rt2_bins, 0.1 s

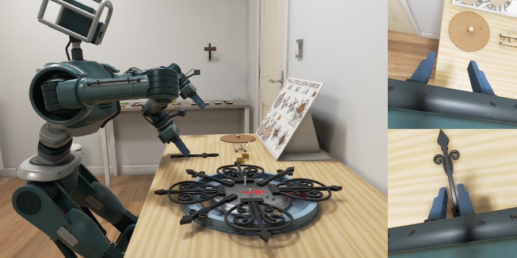R 400 -9 816, 56 0 -83, 0 -100 0, 20. L 473 324 946, 64 -6 -77, -9 -100 0, 59. Base. Camera 444 -1173 1148, -1 98 -20, 100 0 -3

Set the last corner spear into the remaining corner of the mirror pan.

0 128 128 128 128 128 128 255 128 128 128 128 128 128 118 128 128 128
